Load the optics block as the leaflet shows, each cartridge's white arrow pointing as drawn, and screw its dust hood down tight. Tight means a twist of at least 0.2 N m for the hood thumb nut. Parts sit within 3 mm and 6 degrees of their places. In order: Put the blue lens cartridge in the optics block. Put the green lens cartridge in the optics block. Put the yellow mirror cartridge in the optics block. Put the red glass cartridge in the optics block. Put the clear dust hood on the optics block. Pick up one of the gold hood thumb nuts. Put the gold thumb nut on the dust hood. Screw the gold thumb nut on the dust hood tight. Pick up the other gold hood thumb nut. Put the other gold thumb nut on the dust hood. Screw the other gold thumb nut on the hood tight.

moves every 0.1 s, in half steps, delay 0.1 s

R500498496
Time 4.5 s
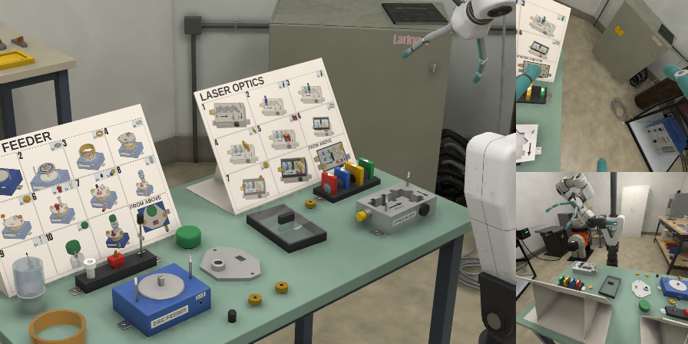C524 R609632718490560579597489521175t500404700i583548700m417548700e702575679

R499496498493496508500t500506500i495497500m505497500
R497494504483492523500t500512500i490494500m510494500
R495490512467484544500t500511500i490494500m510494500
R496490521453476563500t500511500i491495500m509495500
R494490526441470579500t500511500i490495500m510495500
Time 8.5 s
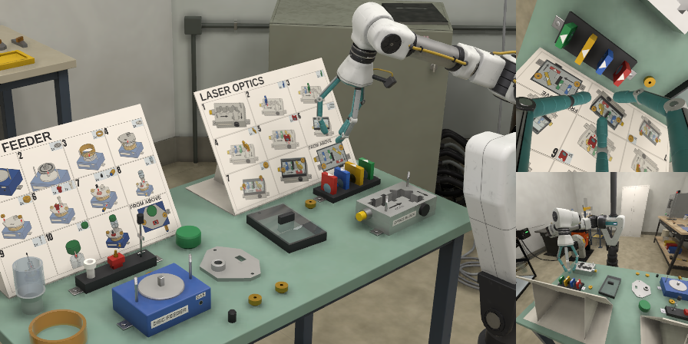C524 R551692731483598510429494430034t500477700i520512700m480512700e653653727

R501532497484512472500e458470494
hold
hold
hold
hold
hold
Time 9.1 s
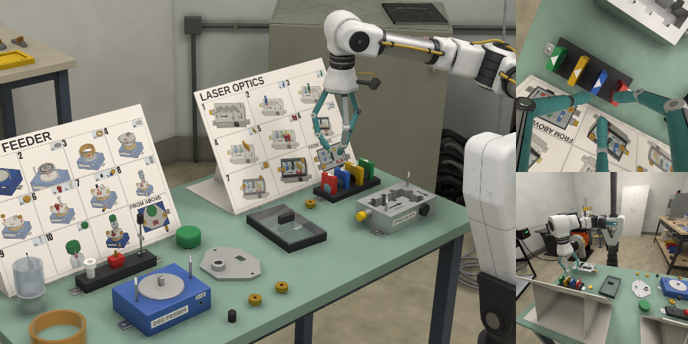C524 R553698730500600500424500435034t500477700i520512700m480512700e642646726

hold
R500498496
R499496494
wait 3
R507520496e513492502
R515546494e525498504
R519568494500498500500e528512505
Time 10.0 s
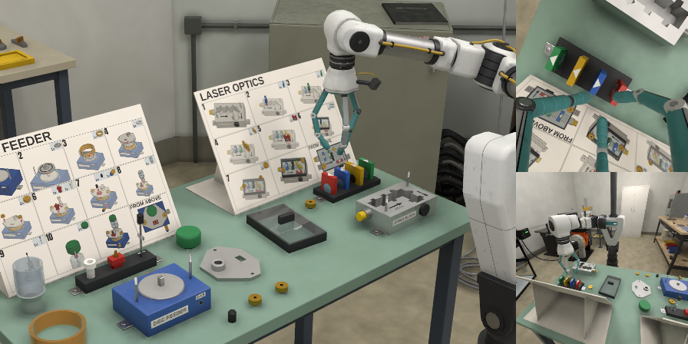C524 R553699730500600500424500435034t500477700i520512700m480512700e642645726

R517576493e525528504
R509570495
R505558497
R501538497
hold
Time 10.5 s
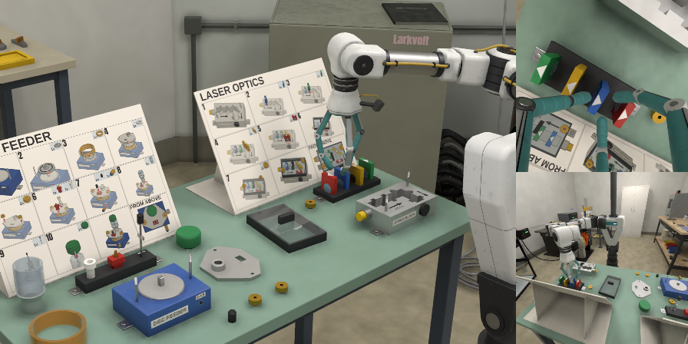C524 R555714729500600500425500434034t500477700i520512700m480512700e647650727

hold
hold
hold
Rt500503500i497498500m503498500
Rt500505500i495497500m505497500
Rt500505500i495497500m505497500
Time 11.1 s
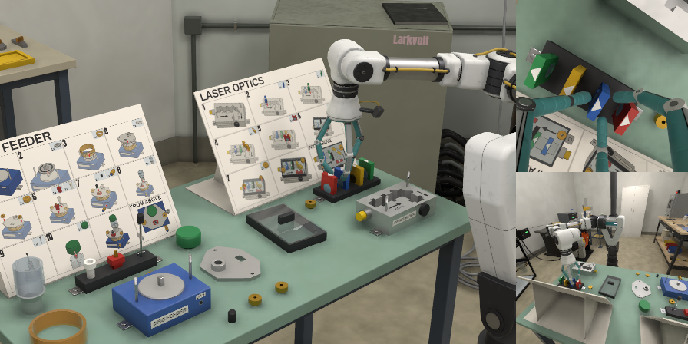C524 R556715729500600500425500434030t500479700i519511700m481511700e647651727

Rt500505500i495497500m505497500
Rt500505500i495497500m505497500
Rt500505500i495497500m505497500
Rt500501500i495497500m505497500
Ri495496499m500499499
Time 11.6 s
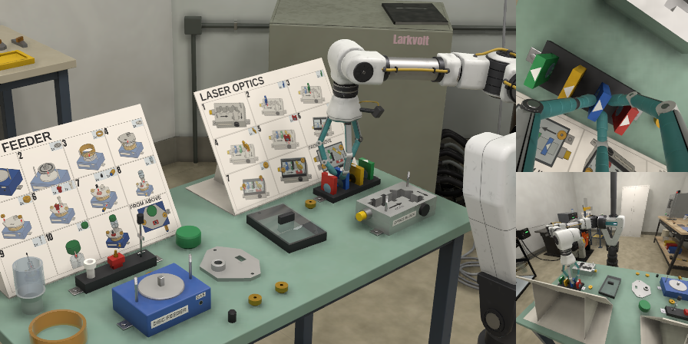C524 R556715729500600500425500434016t500485700i512507700m488507700e647651727

Rt500500499i494496499
Ri495496499
Ri495496499
Rt500502499i498498499m501500500
Rt500516494i483489491m518490492
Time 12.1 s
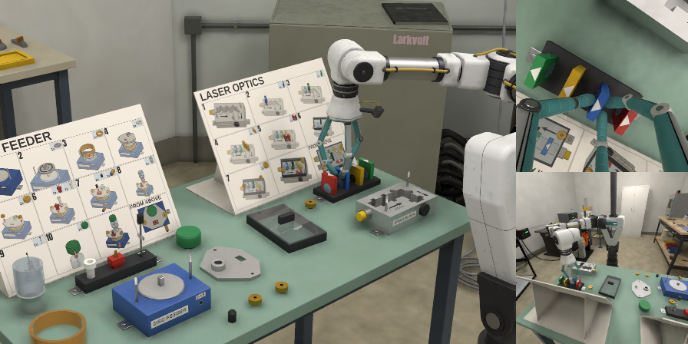C524 R556715729500600500425500434013t500483700i506505700m488506699e647651727

Rt500530488i467479480m534481482
R500492496t500538482i459473471m539476475
R500472496i460473472m537477477
R500446496i461472472m538476475
R500410496500502500500t500535485i460473472
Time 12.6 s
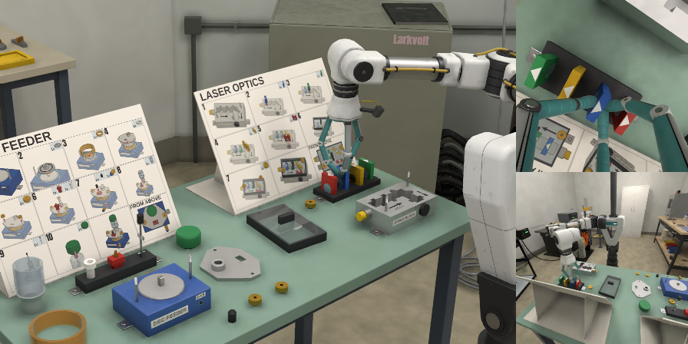C524 R556714729500600500425500434004t500487697i502505698m495505697e647649727

R502382495500508500500
R506380483500536500500e496444497
R513396470500568500500t500535484e505444497
R520432457500598500500e518460499
R526464451500616500500e521472500
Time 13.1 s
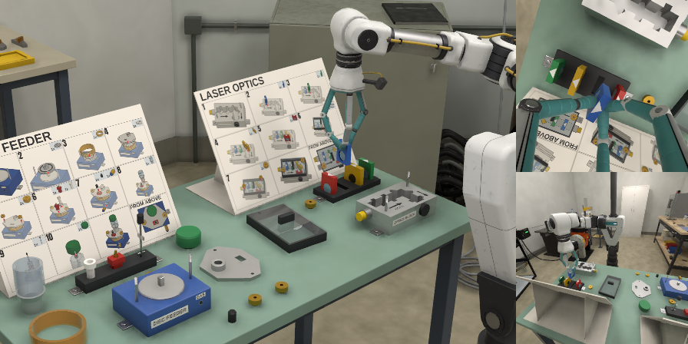C524 R557693727500600500412500453005t500487697i502505698m495505697e647639726

R528486448499624498500
R527494446499628498500
R526498444500628500500
R526498444500630500500
R527498446500630500500e528486501
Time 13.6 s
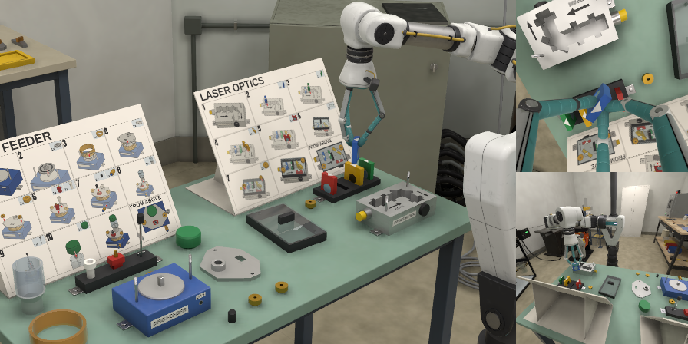C524 R562691717500600500404500528005t500487697i502505698m495505697e651636726

R527496446498630501500e527480499
R526496444498630501500e527480499
R526498444500630500500e524478498
R526498444500630500500
R527498446500630500500
